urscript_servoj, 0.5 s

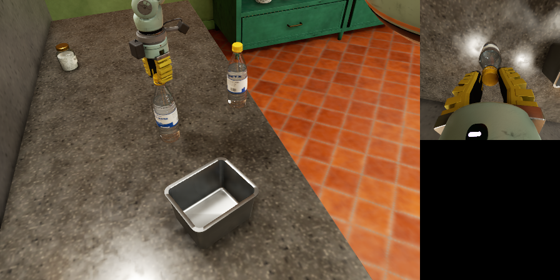R joints -36 23 -25 6 -17 -33 -34, 385 442 992, 1 0 -100, -90 -43 -1, 26. Torso joints 730. Camera -350 483 1420, 71 -16 -68, -27 -96 -5
servoj([-0.6364, 0.3957, -0.4300, 0.1031, -0.2998, -0.5720, -0.6004])
rq_move(180)
set_torso([0.730])

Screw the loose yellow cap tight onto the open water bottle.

servoj([-0.6696, 0.3834, -0.4135, 0.1186, -0.3116, -0.5805, 0.4868])
rq_move(238)
